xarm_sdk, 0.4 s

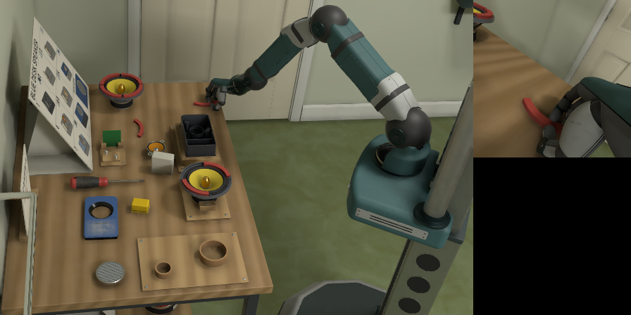R 691 -222 -9, 29 18 -94, 72 -68 9, 2, tips 18 33 106, 19 56 108, 7 44 66. Base. Camera 47 1464 1278, 23 -74 -64, -92 -38 10
arm.set_servo_cartesian([690.9, -221.7, -9.0, 174.2, -19.3, 48.5])
arm.set_gripper_position(17)
arm.move_thumb(17.8, 33.2, 105.6)
arm.move_index(18.6, 55.9, 107.8)
arm.move_middle(6.8, 44.3, 66.4)
base.move(0.0, 0.0, 0.0)

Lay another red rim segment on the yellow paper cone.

arm.set_servo_cartesian([691.1, -219.9, -10.2, 179.9, -29.8, 34.5])
arm.set_gripper_position(0)
arm.move_thumb(17.8, 33.7, 105.7)
arm.move_index(19.7, 52.7, 106.5)
arm.move_middle(6.8, 43.3, 68.4)
base.move(-0.2, 0.0, 0.0)
